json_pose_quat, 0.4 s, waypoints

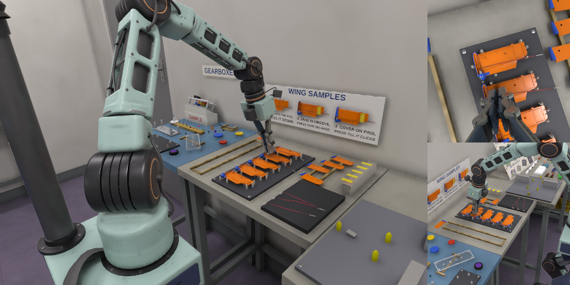R 569 103 43, 22 -12 -97, -6 -99 11, 2. Base. Camera -116 -423 423, 59 71 -38, 75 -66 -7
{"arm": {"position": [0.569, 0.103, 0.043], "rotation": [0.058, 0.992, -0.022, 0.113], "gripper": 0.002}, "base": [0.000, 0.000, 0.000]}

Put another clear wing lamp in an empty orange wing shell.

{"arm": {"position": [0.570, 0.118, 0.042], "rotation": [0.029, 0.993, -0.020, 0.114], "gripper": 0.000}}
